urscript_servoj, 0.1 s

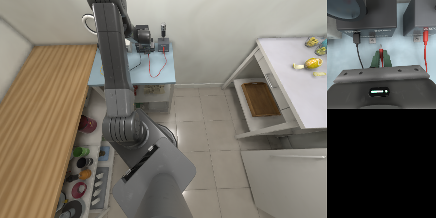R joints 44 60 73 5 19 -8, 511 -513 58, 36 -30 -88, -65 -76 0, 10. Torso joints 484. Base. Camera -128 -44 720, 27 -27 -93, -71 -70 0
servoj([0.7644, 1.0492, 1.2680, 0.0898, 0.3371, -0.1373])
rq_move(231)
set_torso([0.484])
set_base([0.000, 0.000, 0.0000])

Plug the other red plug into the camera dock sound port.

servoj([0.7610, 1.0798, 1.2161, 0.0181, 0.3566, -0.0235])
rq_move(254)
